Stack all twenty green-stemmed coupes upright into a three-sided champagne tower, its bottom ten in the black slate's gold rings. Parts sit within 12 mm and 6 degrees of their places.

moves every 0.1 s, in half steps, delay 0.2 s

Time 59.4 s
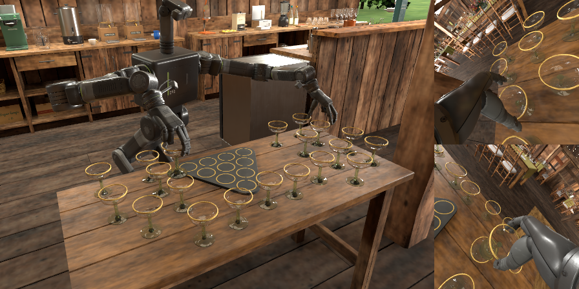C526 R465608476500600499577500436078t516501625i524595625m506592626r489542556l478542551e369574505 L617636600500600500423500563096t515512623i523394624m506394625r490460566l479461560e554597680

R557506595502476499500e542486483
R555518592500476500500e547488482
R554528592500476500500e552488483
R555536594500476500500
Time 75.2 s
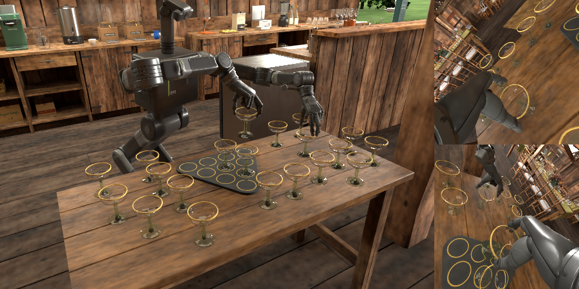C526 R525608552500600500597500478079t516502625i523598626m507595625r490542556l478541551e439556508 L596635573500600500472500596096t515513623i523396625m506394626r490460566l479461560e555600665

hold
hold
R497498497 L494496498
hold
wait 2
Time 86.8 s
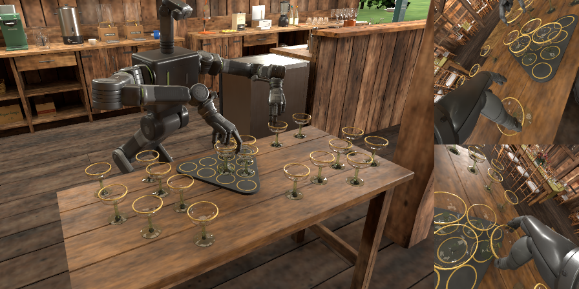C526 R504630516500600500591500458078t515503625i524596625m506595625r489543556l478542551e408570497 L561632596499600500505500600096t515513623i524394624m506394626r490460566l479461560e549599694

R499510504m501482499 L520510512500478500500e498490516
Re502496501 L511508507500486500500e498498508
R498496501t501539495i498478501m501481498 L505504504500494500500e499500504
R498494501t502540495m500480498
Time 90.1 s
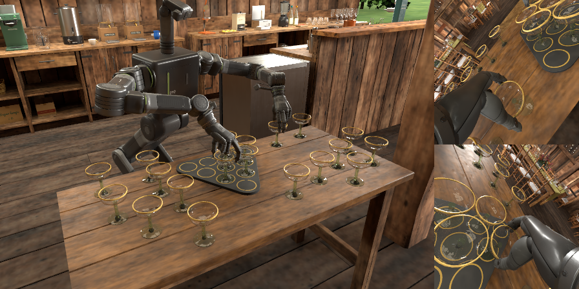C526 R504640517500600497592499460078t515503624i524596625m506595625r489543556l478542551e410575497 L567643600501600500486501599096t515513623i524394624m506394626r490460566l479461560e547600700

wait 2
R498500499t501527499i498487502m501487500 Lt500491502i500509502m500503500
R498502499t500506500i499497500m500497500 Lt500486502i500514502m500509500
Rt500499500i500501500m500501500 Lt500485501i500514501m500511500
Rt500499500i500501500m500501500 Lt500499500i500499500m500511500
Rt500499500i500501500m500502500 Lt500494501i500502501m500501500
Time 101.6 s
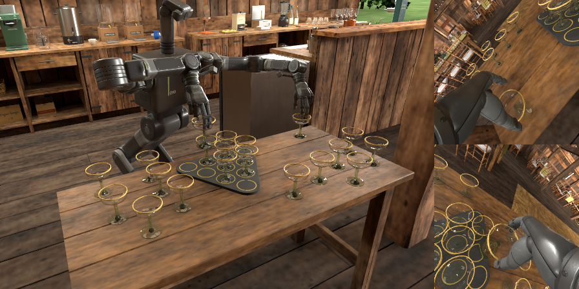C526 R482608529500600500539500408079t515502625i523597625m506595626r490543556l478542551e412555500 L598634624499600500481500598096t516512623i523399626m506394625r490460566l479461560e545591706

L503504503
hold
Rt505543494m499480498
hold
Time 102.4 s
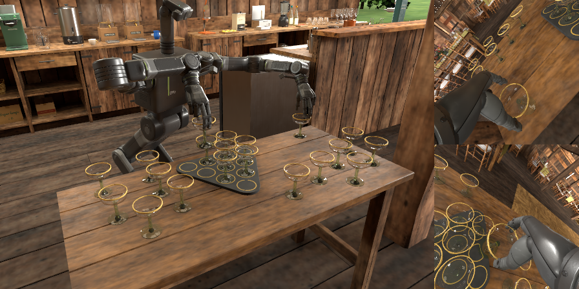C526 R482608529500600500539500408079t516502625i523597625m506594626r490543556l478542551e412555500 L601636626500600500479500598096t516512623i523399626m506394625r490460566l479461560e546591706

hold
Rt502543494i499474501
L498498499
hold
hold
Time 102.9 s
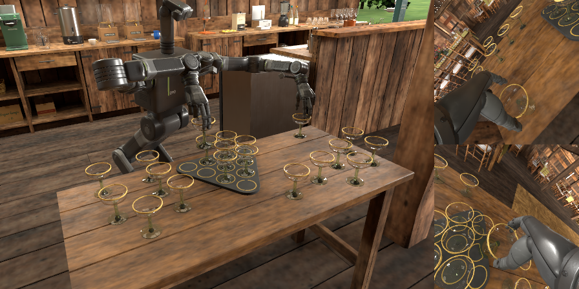C526 R482608528500600500539500408079t517502625i523597625m506594626r490543556l478542551e412555500 L601635626500600500479500598096t516512623i523399626m506394625r490460566l479461560e545591706

R498498499 L498498499
R496508499 L499508498
R496522501499500502500t501543494 L499520496
R496542501 L499528498
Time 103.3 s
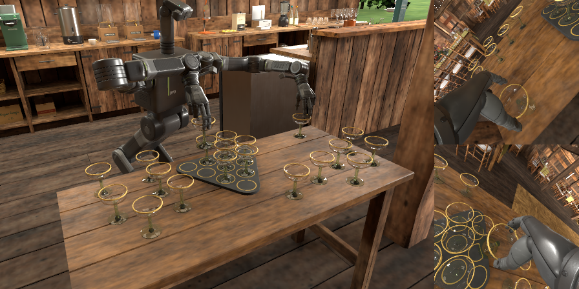C526 R482608528500600500539500408079t516502625i523597625m506594626r490543556l478542551e412555500 L601636626500600500479500598096t516512623i523399626m506394625r490460566l479461560e546591706

R498560501499500504500 L498526499
R498578499 L498518499
R498588499 L496512499
R496584501 Li501496498
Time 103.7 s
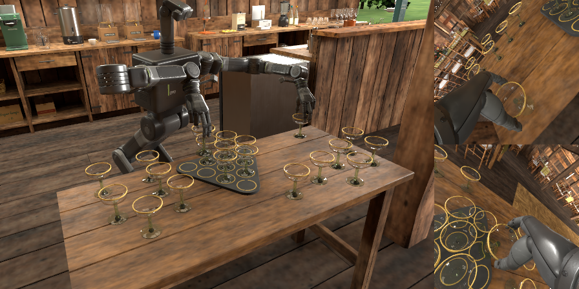C526 R482618529498600499539500408079t514502624i523597625m506594626r490543556l478542551e414559499 L601641625500600500479500598096t516512623i523398626m506394625r490460566l479461560e546593705

R496572501e514534495 Li501495498
R498554501e511524497 L498498501i501495498
R498542501e509520498 Li501494498
R498526499
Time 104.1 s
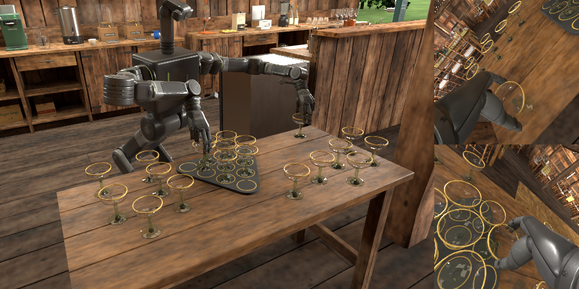C526 R482634528498600499539500408079t514502624i524597625m506594626r490543556l478542551e417568498 L601642625500600500479500598096t516512623i523397625m506394625r490460566l479461560e545593705

R496514499t504543494i499475501
Li500501500
R498500499
R498500499
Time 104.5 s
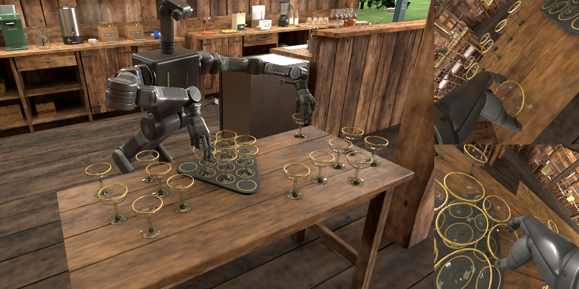C526 R482640529498600499539500408079t514502624i524597625m506594626r490543556l478542551e419571498 L601643625500600500479500598096t516512623i524392623m506394625r490460566l479461560e545593705

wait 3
Rt503529499i499484502m500487499 Lt499490502i500509502m500504500
Rt501507501i500496501m500497500 L498496499500498500500t499485502i500514502m500509500
Rt500499500i500501500m500501500 Lt500485501i500515501m500512500
Rt500499500i500501500m500501500 L498498499500500500500t500498500i500501500m500512500
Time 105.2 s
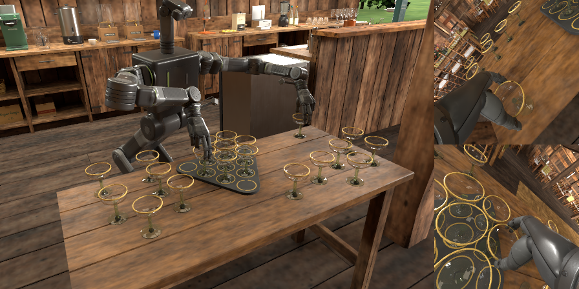C526 R482640528498600499539500408080t514501624i524597625m506594626r490543556l478542551e419571498 L601643625500600500479500598095t515508624i524399625m506396625r490460566l479461560e545593705

Rt500499500i500501500m500502500 Lt501493501i499502500m500501500l500500499
Rt500499500i500501500m500502500 Lt501476501i499511502m500507500r500500497l501499498
R498496499t500493500i500505500m500507500r500499502l500499501 Lt502457497i498521501m500514499l501500497
R498492499t501489498i500506499m500509500r500498506l501497503 L498496499t502456495i498524501m500519499r500500497l501499497
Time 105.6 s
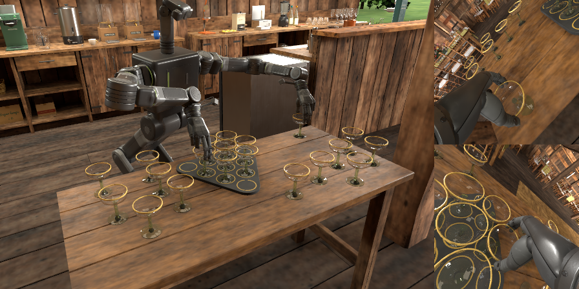C526 R482640528498600499539500408086t514497624i524600625m506596625r490543556l478542551e419571498 L601643625500600500478500598082t515502624i524404625m506404625r490460566l478461559e545593705

R498482499i500505499r500499504l500499504 L498492499t502456493i498528499m500522497r500500497
R496472499t501496499i500501500m500504500r500499503l501499503 L496488499m500523497r500500497l501500498
R493458494r500499505l501499505 L496478499500496500500r500500497l500500498
R490452485 L496468499500492500500i498526500m499522498r500500497l500500498
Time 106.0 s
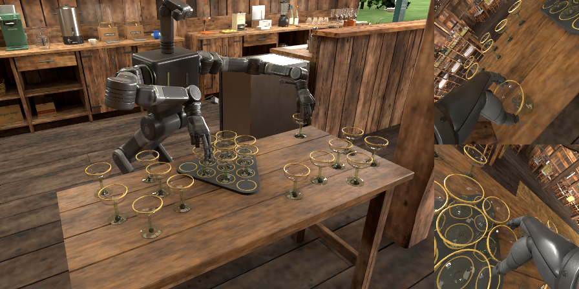C526 R482638528498600499539500408096t515487622i524607624m506605626r490541560l478540554e419570498 L601642625500600500478500598078t515497625i524405625m506405625r490460562l479460556e546593705

R479460463501504498500r500500504l500500504 L493456496500484500500t503458494i498525500m499521498l500500498
R468476437501508498500t500501500 L482450491501480498500t503460495i499524500m499520498r500499497l500499498
R457490414501514498500 L459456476501478498500t503462495i499523500m500519498l500499498
R450498401501516498500 L436468460500478500500t503464497i499522501m500518499
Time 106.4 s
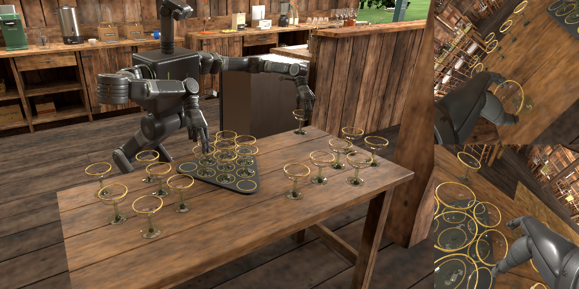C526 R480630524499600500538500407096t515487623i524606624m506606626r490540565l479539559e412567498 L601637625499600500471500596078t514498624i524405625m506405625r490460559l479460553e545592706

R448502396501518498500 L415482446502476501500t503465497i499521501m500517499r500499499l500499499
R450504395501520498500e416510512 L406488441500476500500t503467498i498520501m499516499l500499499
R450504395501520498500e427512515 L399492437500476500500t502468498i498520501m499515499r499499499
R448502394498520499500e436514515 L399492437499476502500r499499499
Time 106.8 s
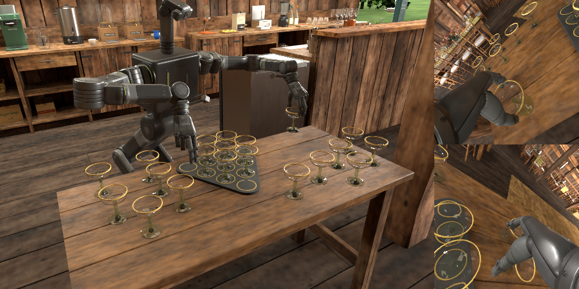C526 R471630504500600500527500404096t515488623i524606624m506606626r490540566l478539559e393570498 L588631616500600501456499590078t515498624i524405625m507405625r490459557l478459552e544590708

R448504396498520499500e446518514 L399492437499478502500e523512454
R450502395498520499500e457512513 L401490437500478500500e527512441
R450502395500520500500 L399492437500476500500
R450502395500520500500 L400490435499476502500
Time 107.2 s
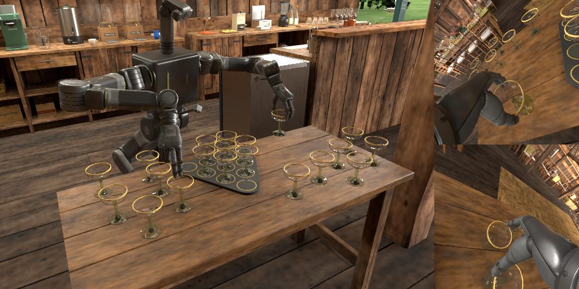C526 R461631483500600500513500401096t515488623i524606624m506606626r490540566l478539559e380572500 L568630603500600501443500582078t515498624i524405625m506405625r490458556l478458551e547592703

R452504397498520499500 L399492437499476502500
R451504399498520499500 L399492437500476500500
R455504409498518499500 L399492437500476500500
R463504423498518499500 L402492440500478500500e503512360
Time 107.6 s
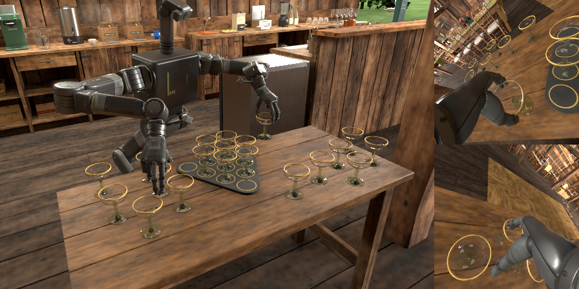C526 R452632461500600501500501400096t515488623i524606624m506606626r490540566l478539559e374574502 L549629590500600500430500571078t515498624i524405625m506405625r490458556l478458551e553596685

R474508445498518499500 L416498450500478500500e495500374
R483510464498516499500 L434502461500478500500e493484396
R491510481500510500500 L459512476500478500500e494484430
R494506490498506501500 L477516487500482500500e494488455
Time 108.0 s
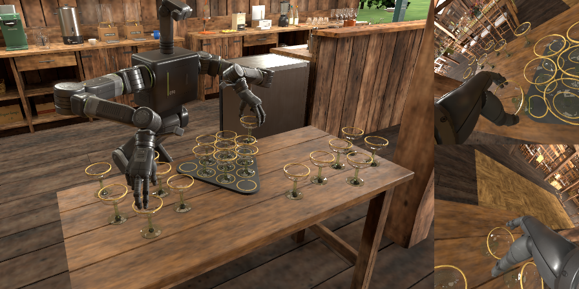C526 R445634446501600501487501401096t515488623i524606624m506606626r490540566l478539559e375575502 L531628578500600500419500559078t515498624i524405625m506405625r490458556l478458551e555599659

L490516497500488500500e496492478
L496512501e499492489
R501498504500500500500 L498506501499498502500e501494496
R499498502 Le501498498
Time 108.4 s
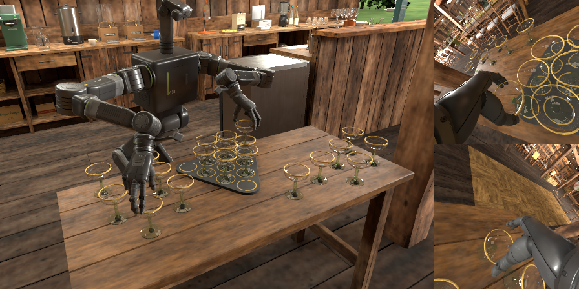C526 R444636444500600500484500401096t515488623i524606624m506606626r490540566l478539559e376575502 L526632575500600500413500550078t515498624i524405625m506405625r490458556l478458551e554597648

hold
hold
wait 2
R501496504
R503496505 L503500505
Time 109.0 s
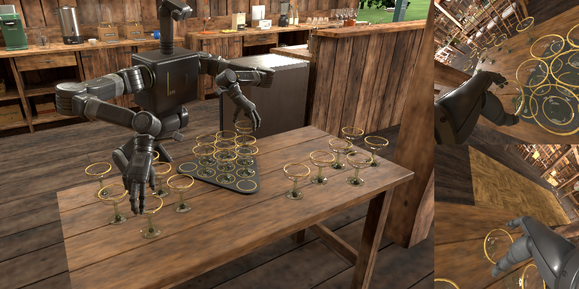C526 R444636444500600500484500401096t515488623i524606624m506606626r490540566l478539559e376575502 L526632575499600500413499550078t515498624i524405625m506405625r490458556l478458551e554596648

hold
R501496504
hold
hold
hold
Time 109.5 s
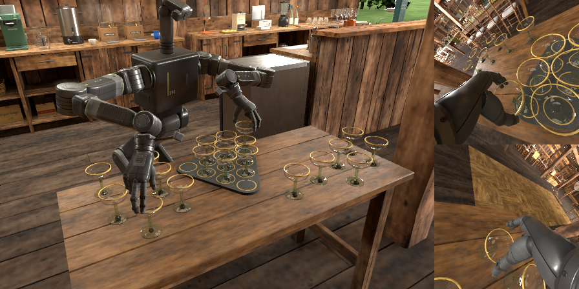C526 R444636444500600500484500401096t515488623i524606624m506606626r490540566l478539559e376575501 L527633575499600500413499550078t515498624i524405625m506405625r490458556l478458551e554596649

R499508504 L498510506501498498500e502490499
R501520504 L498524508499498498500e502486501
R501528504 L498530508499500498500e503494505
R501522502 L499526504e499506504
R499516502 L499520504498500499500e498510501
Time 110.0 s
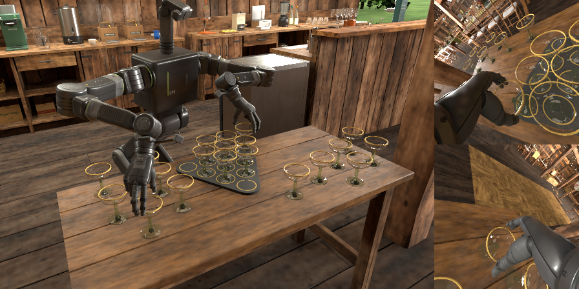C526 R444639445500600500484500401096t515488623i524606624m506606626r490540566l478539559e377576501 L526636576501600500413500549078t515498624i524405625m506405625r490458556l478458551e555595649

R499510502 L499512504
L499506504
L499500502
hold
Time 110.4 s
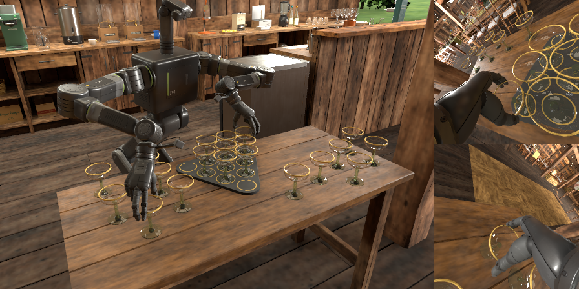C526 R444642445500600500484500401096t515488623i524606624m506606626r490540566l478539559e377577501 L526640576501600499413501549078t515498624i524405625m506405625r490458556l478458551e555596650

hold
Rt500509502i500495501m500495500 Lt500483500i500510501m500508500
R501498502500498500500t500515502i500489501m500489500 Lt500499500i500500501m500501500
Ri500488501m500489500 Lt500501500i500499500m500499500
R499498502500500500500t500499501i500498501m500489500 Lt500501500i500499500m500498500
Rt501507504i499497501m500499500 Lt500501500i500499500m500498500
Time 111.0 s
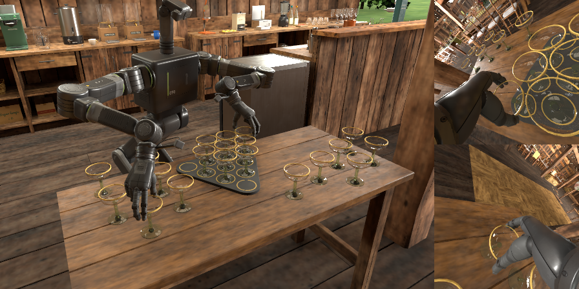C526 R444642445500600500484500401093t515493624i524600625m506601626r490540566l478539559e377577501 L526640576501600499413501549080t515499624i524404625m506405625r490458556l478458551e555596650

R499498502t501525505i499488502m500492500r500500498l501500498 Lt500502500i500498500m500497500
Rt501543501i499479501m500485499r500500497 L499496502t501508500i500493500m500492500r500500503l501502502
Rt501545499i499477502m500481499l501500497 L499492502t501511499i500492499m500492500r500501504l501503503
R499494502t502542497i498476501m500479498r500500497 L501482502r500502507l500502505
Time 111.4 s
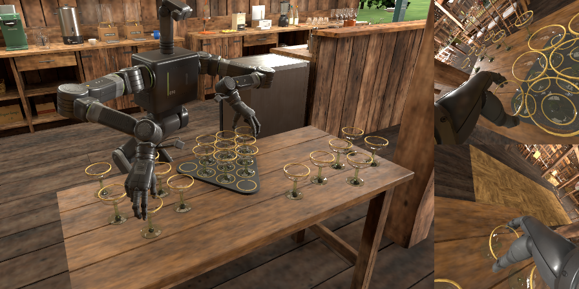C526 R444642445500600500484500401086t515496625i524598626m506596626r490540565l479539559e377577501 L526640576501600499413501549086t514502624i524401625m506402625r490458556l478458551e555596650

R499488502t502540497m500478498r500500497l500500498 L501472504i500499500l500501504
R499478502t502539497i498475501l500500498 L502460507r500500504
R501466504498498499500r500500497l500500498 L507454512r500500502l501500502e505460504
R502448509498494499500 L517460528500498500500t500499500r500500502l501500502e511448526
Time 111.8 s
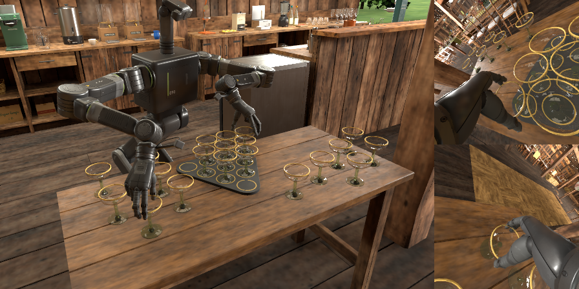C526 R444642445500600500484500401079t515502626i524596626m506596626r491540561l479539556e377577501 L526637576501600499413501549096t515513623i524393624m506394625r490460562l478461556e555595649

R505432514500492500500r500501497l500501498 L528470547500494500500r500500502e513458551
R511416528500492500500 L541482569500492500500l500500502e511480580
R521406543500492500500 L550490582500490500500r500500501e506490597
R526402555500490500500i497477501r499501499l500501498 L557496588502490501500
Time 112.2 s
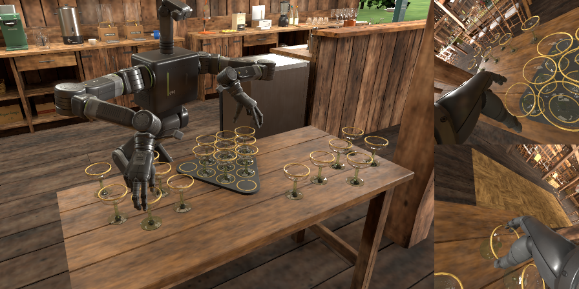C526 R445633445500600500487500401079t514502626i525596626m506595626r491540559l479540554e375575502 L529630581501600499412501548096t515513623i524394624m506394625r490460565l479461558e557587655

R532404559500490500500 L555496586501488502500
R534416565499492502500e513472499 L547498577501488502500
R536430572501492502500r500501499l500501499e518470497 L540500567500488500500
R533450569502492501500e518476497 L530506550500490500500
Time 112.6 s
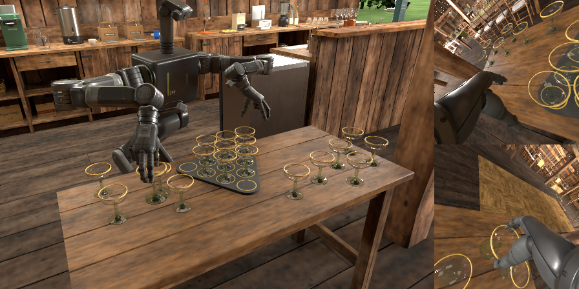C526 R449615455501600500493500400079t514502626i524596626m506595626r490542557l478541551e374572503 L539629597501600500409501541096t515512623i524394624m506394625r490460566l478461560e557585676

R527470559500492500500e513484497 L520508533500492500500
R518490538500492500500 L511508520
R511506522500494500500 L505508512500496500500
R506512510502496501500
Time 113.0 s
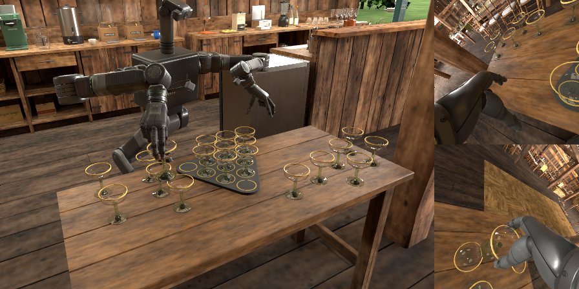C526 R456605468500600500499500400079t514502626i524596626m506595626r490542556l478542551e378567502 L546630608500600500406500535096t515512623i524394624m506394625r490460566l478461560e553585690

R502510507
R501504504500498500500
hold
R498498501
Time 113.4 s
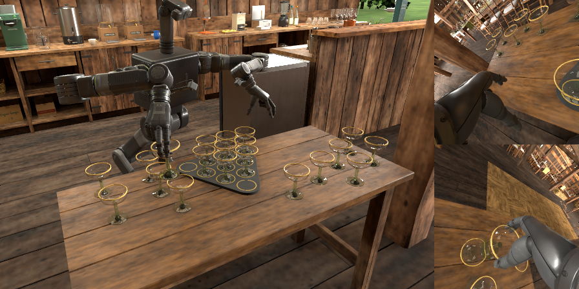C526 R457606471500600500502500400079t514502626i524596626m506595626r490542556l478542551e378567502 L546631609500600500406500533096t515512623i524394624m506394625r490460566l478461560e553585691

hold
hold
hold
hold
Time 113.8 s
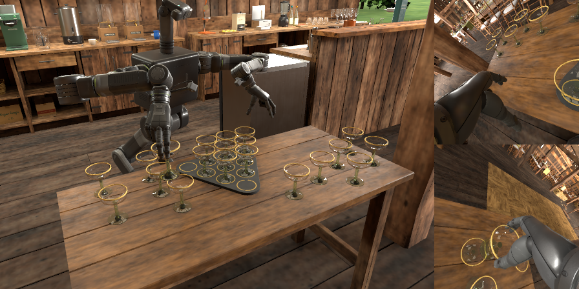C526 R457607471500600500502500400079t514502626i524596626m506595626r490542556l478542551e378567502 L546631609500600500406500533096t515512623i524394624m506394625r490460566l478461560e553585691

Rt503538498i498476501r500501500 B501503494
B502509484
R501496502 B503516471
L505500505500500500500 B504522460
B506528449
B507533440
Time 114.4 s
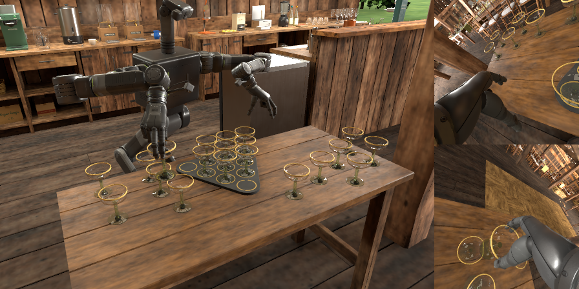C526 R453607472500600500498500400079t515502626i524596626m506595626r490543556l478542551e375567506 L548631606500600500407500537096t515512623i524394624m506394625r490460566l478461560e558585688

B509538430
B509540425
B510544419
B511544419
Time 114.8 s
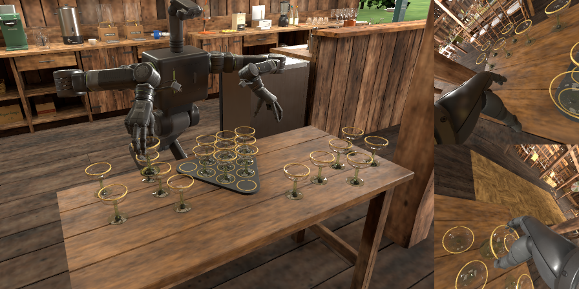C526 R438607479500600500482500402079t515502626i524596626m506595626r490543556l478542551e367567525 L554631596500600500414500551096t515512623i524394624m506394625r490460566l478461560e576585675

B512545417
B511544418
B510543420
B509541425
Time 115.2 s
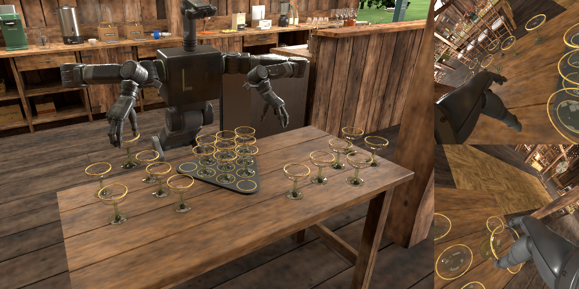C526 R419607492500600500460500408079t515502626i524596626m506595626r490543556l478542551e360567553 L558631579500600500428500570096t515512623i524394624m506394625r490460566l478461560e599585651

Rt502537498 B508536434
B507532442
B506527451
B505520462
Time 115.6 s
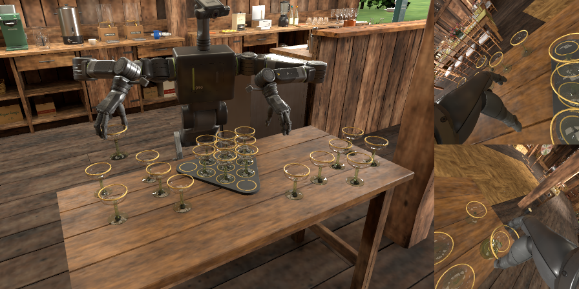C526 R405607508500600500441500419079t515502626i524596626m506595626r490543556l478542551e359567580 L559631564500600500445500583096t515512623i524394624m506394625r490460566l478461560e613585625

B503514474
B501507486
hold
hold
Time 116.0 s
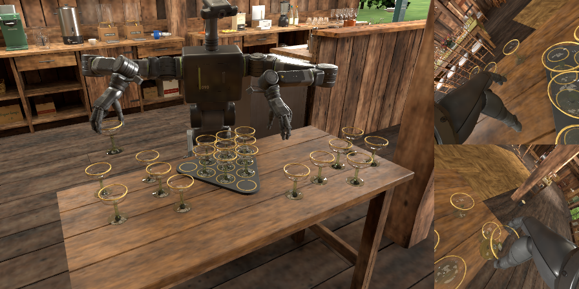C526 R398607517500600500432500426079t515502626i524596626m506595626r490543556l478542551e362567594 L558631554500600500455500589096t515512623i524394624m506394625r490460566l478461560e619585609

hold
hold
hold
R515496506500498500500 L515498504500498500500
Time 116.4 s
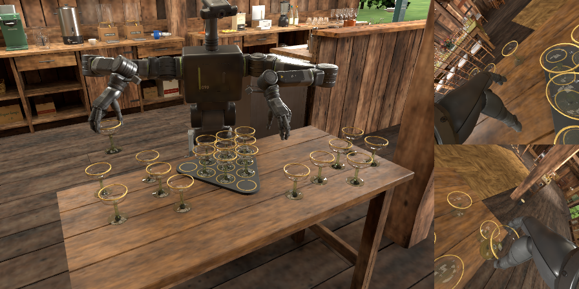C526 R397607518500600500432500427079t515502626i524596626m506595626r490543556l478542551e362567596 L557631554500600500456500590096t515512623i524394624m506394625r490460566l478461560e619585608

R528498512500494500500 L529498508500494500500
R550498520500490500500 L550498514500490500500
R570498525500486500500 L567500519500488500500
R590498533500484500500 L591500525500486500500
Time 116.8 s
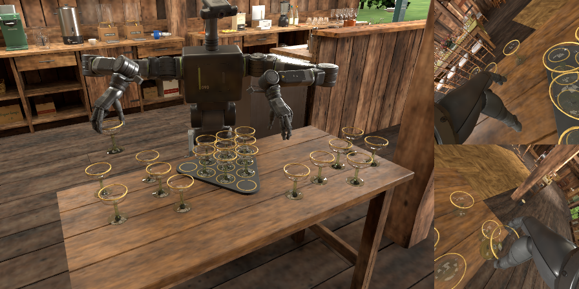C526 R400607519500600500433500426079t515502626i524596626m506595626r490543556l478542551e362567595 L560631555500600500454500589096t515512623i524394624m506394625r490460566l478461560e620585611

R606498538500484500500 L606500529500486500500
R614498540500484500500e536468452 L612498529500486500500
R615500540500484500500 L612498529500486500500
R614500540500484500500t501536498i497475501 L612500529500486500500
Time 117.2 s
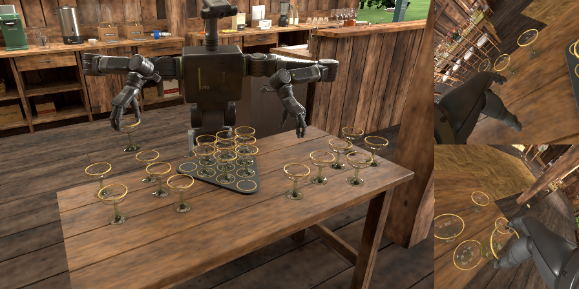C526 R416607525500600500441500419079t515502626i524596626m506595626r490543556l478542551e365565590 L576631559500600500446500584096t515512623i524394624m506394625r490460566l478461560e626583629

R608504538502484499500 L612500529498486499500
R598516535502484499500 L613498527498486499500
R589532531500484500500 L611498526500486500500
R579554528500484500500 L610500528500486500500e487494569
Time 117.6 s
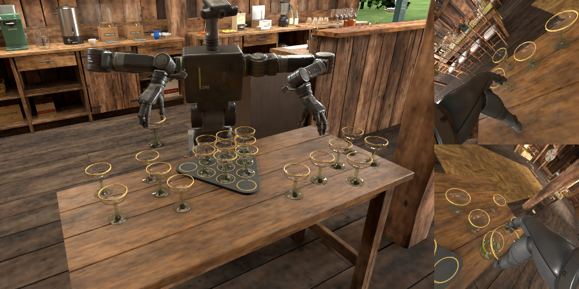C526 R439608533499600500450500413079t514501626i524595626m506594626r490543556l478542551e376559578 L599632565500600500438500579096t515512623i524394624m506394625r490460566l478461560e627579651

R574570525501484498500 L611498526500486500500e487496563
R563572521501484498500 L608498528498486499500
R551568518501484498500e546524463 L608500528500484500500
R532552513500486500500 L595500524500484500500
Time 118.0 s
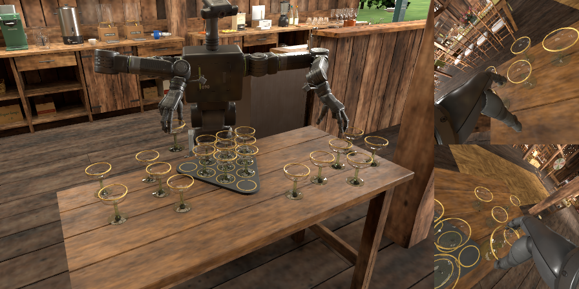C526 R456618539499600500460499408079t514501626i524595626m506594626r490543556l478542551e388559567 L622632571499600500431500573096t515512623i524394624m506394625r490460566l478461560e624577666

R516544509500488500500 L582506520500486500500
R505530504 L556510515501488498500
R500520500501496498500 L539510511501490498500
R500508500 L521510506499492498500
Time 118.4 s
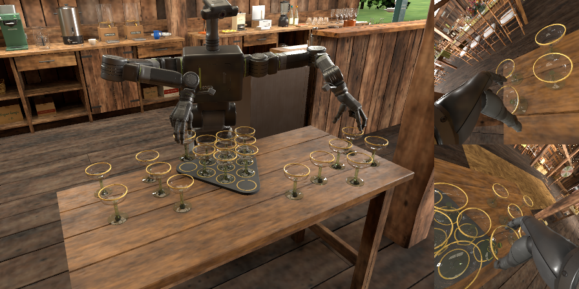C526 R464630542499600500469500405079t514501626i524595626m506594626r490543556l478542551e395564561 L641633576499600500424499565096t515512623i524394624m506394625r490460566l478461560e622575671

L512508503
L504504501500498500500
hold
L498498499
